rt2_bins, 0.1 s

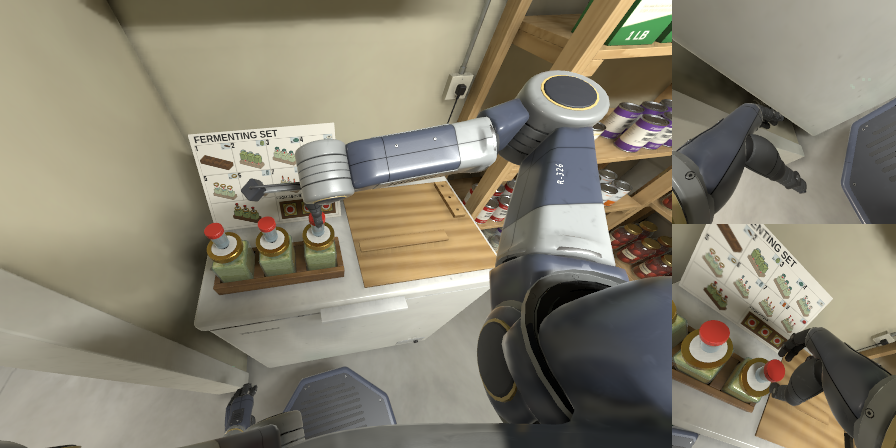R 453 -64 1084, 2 -3 -100, 100 -9 2, 44, tips 15 17 124, 23 76 125, 7 76 126, -10 41 63, -22 40 56. L 171 237 521, 0 0 -100, -100 1 0, 96, tips 15 12 123, 21 -106 124, 4 -106 125, -13 -107 122, -28 -104 102. Base. Head -14 52. Camera 106 -19 1483, 60 -15 -79, -25 -97 0

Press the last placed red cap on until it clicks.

0 128 128 128 128 128 128 137 128 128 128 128 128 128 128 128 128 128 128 128 128 128 128 128 128 128 128 128 128 0 128 128 128 128 128 128 128 128 128 128 128 128 128 128 128 128 128 128 128 128
